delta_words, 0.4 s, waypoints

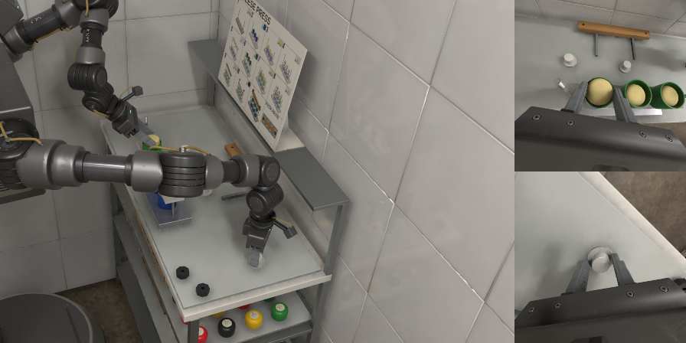R 109 1181 1177, 0 100 0, -27 0 -96, 41. L -228 1054 1518, 66 73 17, 24 0 -97, 46. Base. Camera 1219, 6 60 80, 100 -9 0

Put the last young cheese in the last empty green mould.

R away 1 close 7 L down 1 tipaway 0 open 4 B500500500
